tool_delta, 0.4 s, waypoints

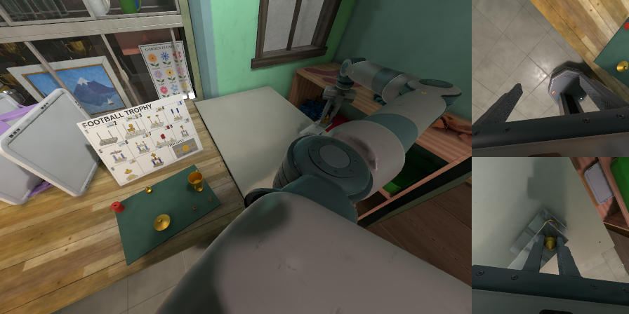R 487 517 706, 0 100 0, 95 0 -32, 26. L -503 317 -172, 0 100 0, 23 0 97, 128. Base. Head -55 50. Camera 712, 0 76 65, 100 0 0

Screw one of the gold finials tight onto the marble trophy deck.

R499500504500500526474 L500500500500500500500 B500500500
